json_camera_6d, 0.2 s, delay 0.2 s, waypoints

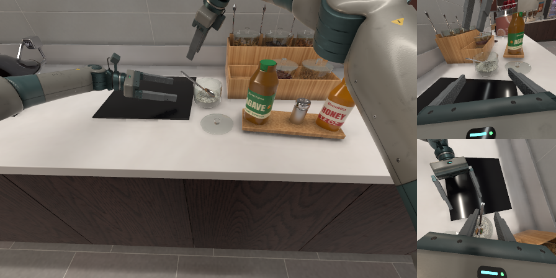R -54 -316 662, -40 40 82, 37 -76 54, 46. L -145 -196 717, 93 5 35, 23 67 -71, 128. Camera 433, 0 -73 -69
{"right": {"position": [-0.054, -0.316, 0.662], "rotation": [-0.839, -0.521, -0.160, 0.366, -0.756, 0.543], "gripper": 0.046}, "left": {"position": [-0.145, -0.196, 0.717], "rotation": [0.270, -0.743, -0.613, 0.231, 0.668, -0.707], "gripper": 0.128}}

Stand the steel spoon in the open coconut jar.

{"right": {"position": [-0.052, -0.327, 0.652], "rotation": [-0.839, -0.520, -0.159, 0.366, -0.756, 0.542], "gripper": 0.046}, "left": {"position": [-0.144, -0.196, 0.717], "rotation": [0.273, -0.742, -0.613, 0.216, 0.668, -0.712], "gripper": 0.128}}
